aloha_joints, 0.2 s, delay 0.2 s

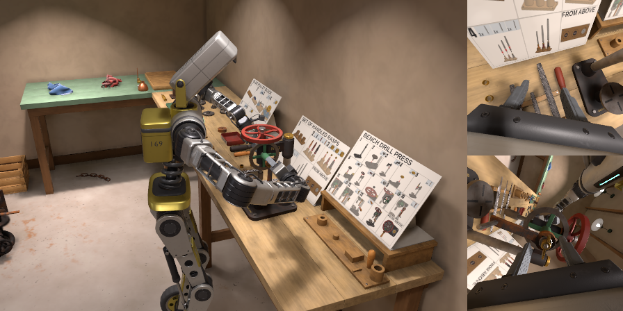R joints 78 67 -101 101 0 67 121, 367 -142 278, -21 98 0, -58 -12 80, 54. L joints 68 73 -84 139 -132 64 55, 391 211 174, 51 -17 -84, -31 -95 0, 62. Torso joints 464. Base. Camera 14 -1520 1005, 13 89 -44, 99 -14 1
[1.191, 1.272, -1.466, 2.418, -2.301, 1.119, 0.963, 0.57, 1.364, 1.162, -1.771, 1.756, -0.006, 1.177, 2.107, 0.50, 0.464, 0.000, 0.000, 0.000]

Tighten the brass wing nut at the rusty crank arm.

[1.191, 1.272, -1.466, 2.418, -2.301, 1.119, 0.964, 0.57, 1.202, 1.166, -1.566, 1.754, -0.087, 1.182, 1.253, 0.50, 0.464, 0.000, 0.000, 0.000]
